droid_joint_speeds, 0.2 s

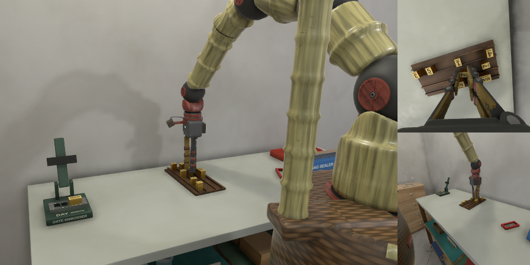R joints -22 47 22 68 0 42 105, 681 264 845, -1 -1 -100, 99 12 -1, 19. Torso joints 283. Camera -480 420 1281, 96 -15 -25, -14 -99 3

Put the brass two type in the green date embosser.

[0.00, -0.13, -0.02, 0.06, 0.00, 0.09, 0.00, 0.93, 0.000]
